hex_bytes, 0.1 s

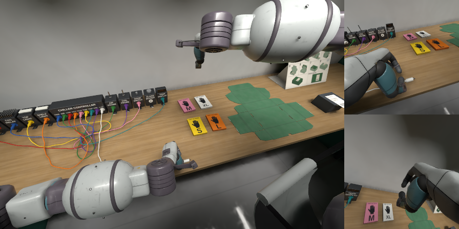R 119 289 602, 4 94 35, 12 -35 93, 6, tips 24 39 133, 27 77 136, 9 54 93. L 40 615 287, 40 91 13, 29 0 -96, 6, tips 24 -40 133, 26 -77 135, 9 -54 93. Base. Head -27 47. Camera 658, 0 73 68, 100 0 0

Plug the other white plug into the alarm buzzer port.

800800800800800800F328008008008008008008008008008047F780E800800800F3A800800800800800800800800800800800800800800
